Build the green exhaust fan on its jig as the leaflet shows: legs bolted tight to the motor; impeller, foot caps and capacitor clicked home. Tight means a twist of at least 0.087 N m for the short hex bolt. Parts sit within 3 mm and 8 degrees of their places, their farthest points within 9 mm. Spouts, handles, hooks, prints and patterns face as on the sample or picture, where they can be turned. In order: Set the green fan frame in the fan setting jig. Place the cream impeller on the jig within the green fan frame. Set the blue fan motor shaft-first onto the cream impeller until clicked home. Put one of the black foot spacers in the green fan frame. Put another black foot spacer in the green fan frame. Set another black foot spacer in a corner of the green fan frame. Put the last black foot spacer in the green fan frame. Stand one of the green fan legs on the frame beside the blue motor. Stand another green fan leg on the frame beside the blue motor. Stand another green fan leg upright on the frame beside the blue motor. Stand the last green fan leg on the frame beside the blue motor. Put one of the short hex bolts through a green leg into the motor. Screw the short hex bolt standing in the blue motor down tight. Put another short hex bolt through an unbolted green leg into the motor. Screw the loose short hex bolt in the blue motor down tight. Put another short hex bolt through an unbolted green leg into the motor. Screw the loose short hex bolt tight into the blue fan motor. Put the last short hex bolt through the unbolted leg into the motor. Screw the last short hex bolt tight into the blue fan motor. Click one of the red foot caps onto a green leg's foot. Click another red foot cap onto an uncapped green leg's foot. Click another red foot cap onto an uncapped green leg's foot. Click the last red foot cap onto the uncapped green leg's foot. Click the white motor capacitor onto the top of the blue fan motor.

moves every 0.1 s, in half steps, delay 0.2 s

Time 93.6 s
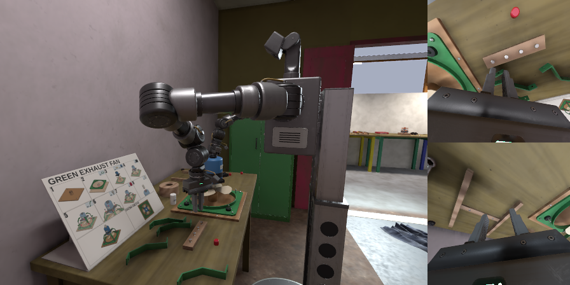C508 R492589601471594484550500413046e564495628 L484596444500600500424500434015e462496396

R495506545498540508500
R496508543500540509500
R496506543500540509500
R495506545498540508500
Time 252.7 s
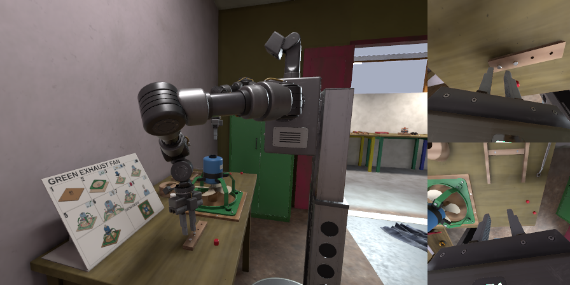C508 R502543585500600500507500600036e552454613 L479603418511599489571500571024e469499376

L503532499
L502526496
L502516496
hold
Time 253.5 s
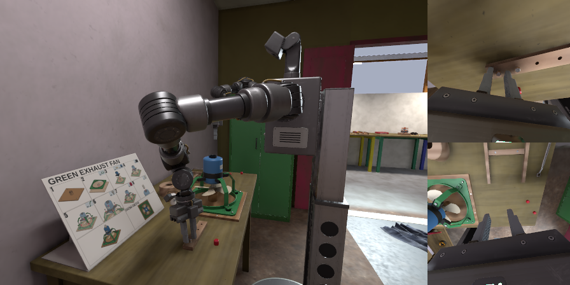C508 R502543585500600500507500600036e552454613 L480610418511599488571500571024e469504378

hold
hold
hold
hold
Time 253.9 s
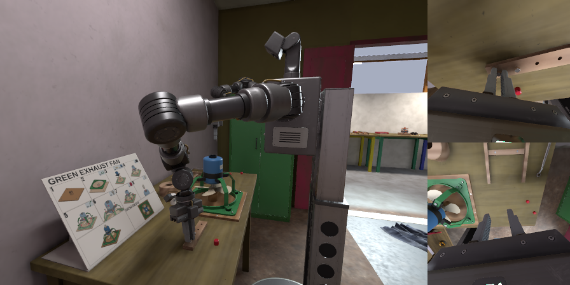C508 R502543585500600500507500600036e552454613 L479610418511599488571500571010e469504378

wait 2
L500484500
L501466503500498500500
L501446516500488500500
L503438533500476500500
L503442560500466500500e482466534
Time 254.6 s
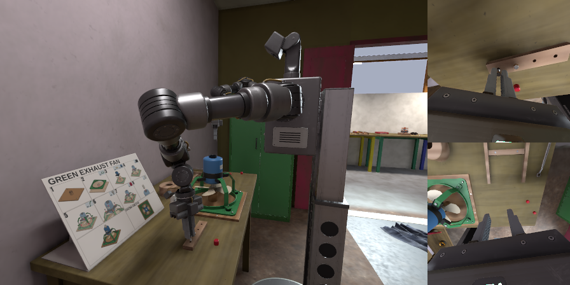C508 R502543585500600500507500600036e552454613 L479606418511599489570500571010e469502377

L503454581500460500500e475470557
L503460594500458500500
L504462597500460500500
L503462594500460500500
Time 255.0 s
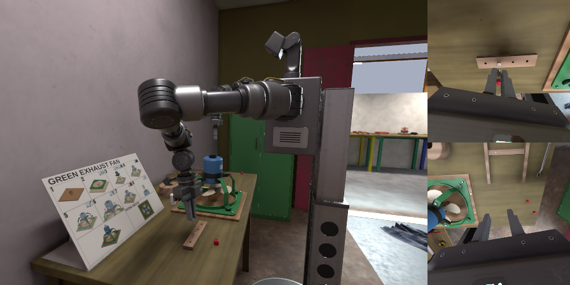C508 R502543585500600500507500600036e552454613 L480596428513599491554500584010e466496383

L504462592500460500500
L503462594500458500500
L503462594500458500500
L502462596500458500500
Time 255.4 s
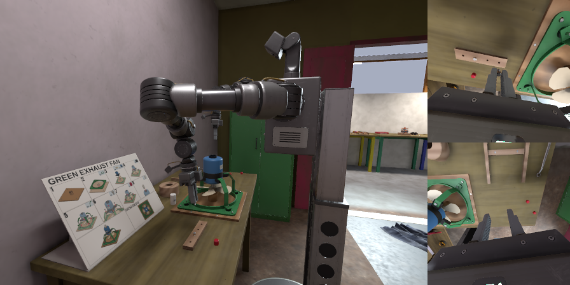C508 R502543585500600500507500600036e552454613 L481588450515599496525500597010e462492397

L503462594500458500500e496480572
L503462594500460500500e498478573
L501462593500460500500e500480570
L503462594500458500500e503482572
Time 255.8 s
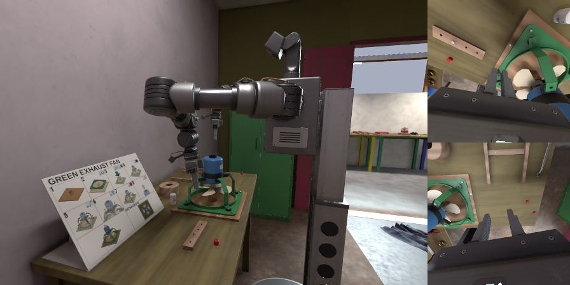C508 R502543585500600500507500600036e552454613 L481580468515599500496501600010e460489412

L502464591500458500500e504484565
L502466591502460501500e507486565
L502476582502462501500e508492558
L502498553502470501500
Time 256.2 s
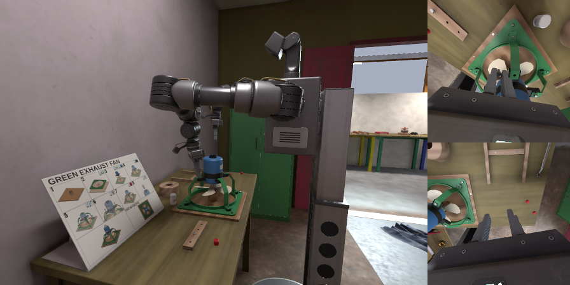C508 R502543585500600500507500600036e552454613 L482573487515599504468501595010e460485426

L501520521500480500500
L499522502
hold
hold
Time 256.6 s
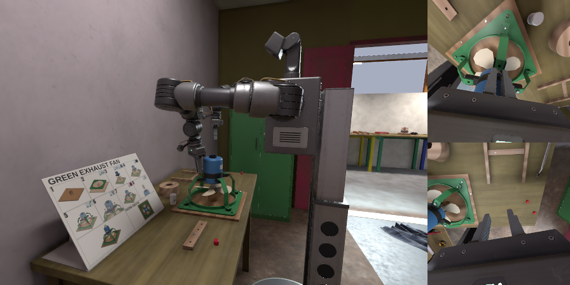C508 R502543585500600500507500600036e552454613 L482573496514599507451501587010e462486435

hold
hold
L500502500
L498506499
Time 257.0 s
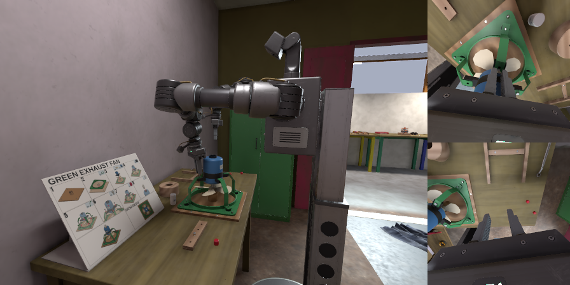C508 R502543585500600500507500600036e552454613 L482574496514599507451501587010e461487435

L498510499
L498510499
L500510500
L500506500
